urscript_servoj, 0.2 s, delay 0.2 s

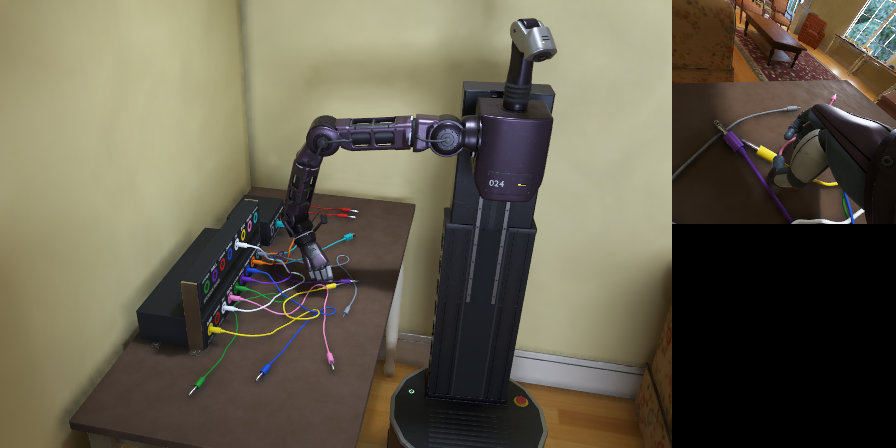R joints 9 92 -101 78 35 52 34, 110 -461 37, -13 24 -96, 87 49 0, 14, tips 14 20 91, 14 58 91, 5 37 62, -9 34 56, -18 33 50. Torso joints 741. Base. Camera 1622 -267 1054, -87 -10 -48, -12 99 1
servoj([0.1516, 1.6015, -1.7670, 1.3689, 0.6063, 0.9066, 0.5867])
rq_move(209)
set_thumb([0.014, 0.020, 0.091])
set_index([0.014, 0.058, 0.091])
set_middle([0.005, 0.037, 0.062])
set_ring([-0.009, 0.034, 0.056])
set_little([-0.018, 0.033, 0.050])
set_torso([0.741])
set_base([0.000, 0.000, 0.0000])

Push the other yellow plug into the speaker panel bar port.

servoj([0.1250, 1.4834, -1.7810, 1.2675, 0.6653, 0.9146, 0.5426])
rq_move(208)
set_thumb([0.015, 0.020, 0.092])
set_ring([-0.009, 0.033, 0.056])
set_little([-0.017, 0.033, 0.051])
set_base([0.000, 0.000, -0.0001])
